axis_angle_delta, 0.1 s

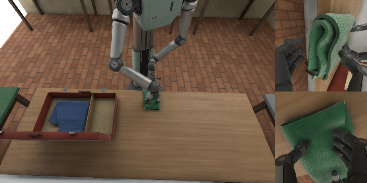R 456 -178 32, 2 -2 -100, -65 -76 0, 50, tips 0 -35 145, 23 33 147, 0 33 147, -23 33 147. L 330 -122 -7, 76 -37 -53, 48 -23 85, 79, tips 0 49 145, 23 -47 146, 0 -47 147, -23 -48 146. Base. Camera 899 -513 1100, -47 21 -86, 40 92 1

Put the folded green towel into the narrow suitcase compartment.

right position: 0.1 -0.1 -0.1; rotation: 0.04 -0.98 -0.18 0.2; gripper: 5.2; thumb: 0.0 -0.1 -0.1; index: 0.0 0.0 0.0; middle: 0.0 0.0 0.0; ring: 0.0 -0.1 0.0
left position: 1.2 -0.6 0.3; rotation: 0.21 0.98 -0.06 0.1; gripper: 7.6; thumb: 0.0 -0.2 0.0; index: 0.0 0.1 0.0; middle: 0.0 0.1 0.0; ring: 0.0 0.1 0.0
base: 0.0 0.0 0.0
